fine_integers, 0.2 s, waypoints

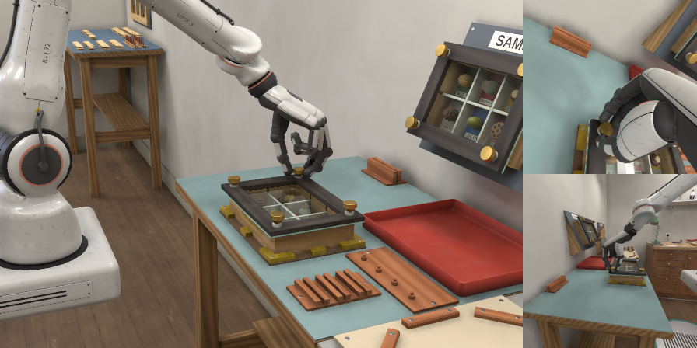R 620 80 92, -1 -1 -100, 93 -36 0, 22, tips 21 46 177, 34 89 179, 9 89 178, -14 57 94, -30 55 84. Base. Camera 14 -1145 555, 37 87 -33, 92 -39 1
61966,8011,9200,25853,17805,-181,2152,2120,4616,17740,3351,8853,17853,881,8943,17834,-1417,5748,9363,-3028,5548,8421,0,0,0

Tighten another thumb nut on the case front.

61931,8101,9184,26172,17338,-201,1801,2167,5038,17585,3351,8565,17748,881,8714,17745,-1419,5772,9350,-3064,5620,8370,1,-8,-3
